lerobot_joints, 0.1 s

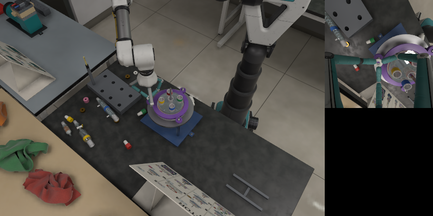R joints 61 91 -83 113 -99 70 114, 335 -424 159, -1 0 -100, 0 100 0, 16, tips 0 -14 164, 13 7 166, -13 7 167. Torso joints 443. Base. Camera 988 -136 1130, -53 -19 -82, -30 95 -2
{"j1.pos": 60.9, "j2.pos": 90.6, "j3.pos": -82.8, "j4.pos": 113.3, "j5.pos": -98.9, "j6.pos": 69.7, "j7.pos": 114.2, "grip.pos": 9, "thumb_x.pos": 0.0, "thumb_y.pos": -13.9, "thumb_z.pos": 164.5, "index_x.pos": 12.7, "index_y.pos": 7.4, "index_z.pos": 166.5, "middle_x.pos": -13.3, "middle_y.pos": 7.5, "middle_z.pos": 166.6, "t1.pos": 442.9, "forward.pos": 0.0, "left.pos": 0.0, "turn_left.pos": 0.0}

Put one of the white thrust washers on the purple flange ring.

{"j1.pos": 60.7, "j2.pos": 90.6, "j3.pos": -83.0, "j4.pos": 113.2, "j5.pos": -99.1, "j6.pos": 69.3, "j7.pos": 114.2, "grip.pos": 1, "thumb_x.pos": 0.0, "thumb_y.pos": -7.2, "thumb_z.pos": 160.9, "index_x.pos": 2.9, "index_y.pos": 1.8, "index_z.pos": 161.3, "middle_x.pos": -2.9, "middle_y.pos": 2.2, "middle_z.pos": 161.1, "t1.pos": 442.9, "forward.pos": -0.1, "left.pos": 0.0, "turn_left.pos": 0.0}
